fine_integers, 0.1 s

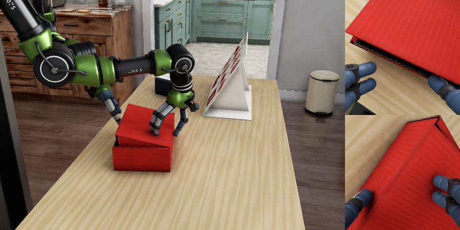R 504 -48 89, -38 -20 -90, -64 -65 41, 79, tips 0 -49 145, 12 48 147, -12 46 147. L 338 22 102, 38 14 -91, 34 -94 0, 65, tips 0 41 141, 12 -41 142, -12 -41 142. Base. Camera 573 -1066 600, -4 91 -41, 100 5 0
50431,-4757,8924,25515,-10833,-3965,7939,0,-4932,14540,1152,4795,14676,-1151,4640,14657,33843,2214,10157,-29555,-5138,-6313,6537,0,4142,14142,1152,-4097,14248,-1151,-4113,14217,0,0,0

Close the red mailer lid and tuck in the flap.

50212,-4933,8448,25824,-10947,-3747,7712,0,-4886,14541,1152,4805,14667,-1151,4171,14759,33765,2185,10417,-29513,-5234,-6582,6702,0,4302,14155,1152,-4125,14218,-1151,-4104,14225,-6,6,-1
